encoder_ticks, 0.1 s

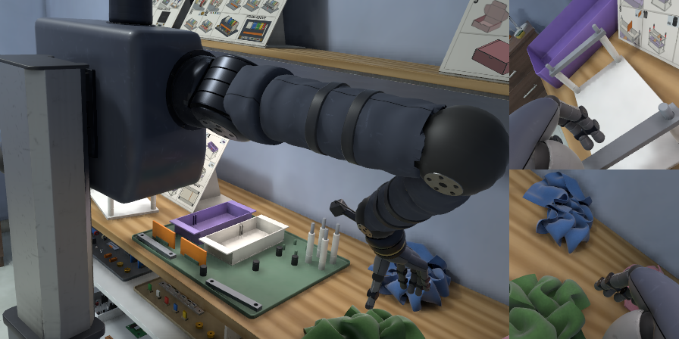R joints 54 95 -99 129 13 -42 87, 359 -403 152, 0 0 -100, 98 -19 0, 96, tips 15 -12 123, 21 106 124, 4 106 125, -13 107 122, -28 104 102. L joints -13 40 6 114 2 -92 80, 385 494 121, 2 3 -100, -30 -95 -3, 32, tips 15 -23 125, 24 -70 125, 6 -70 125, -10 -40 65, -21 -39 59. Torso joints 829. Base. Camera -450 -694 653, 74 60 -31, 65 -76 8
2663,3129,927,3518,2200,1571,3041,96,15,-12,123,21,106,124,4,106,125,-13,107,122,-28,104,102,1894,2498,2120,3345,2070,998,2953,32,15,-23,125,24,-70,125,6,-70,125,-10,-40,65,-21,-39,59,829,0,0,2048

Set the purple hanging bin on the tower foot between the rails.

2664,3127,927,3516,2202,1571,3039,96,15,-12,123,21,106,124,4,106,125,-13,107,122,-28,104,102,1950,2491,2097,3368,2065,918,2951,32,15,-24,125,24,-70,125,6,-70,125,-10,-41,65,-22,-39,60,829,0,0,2048
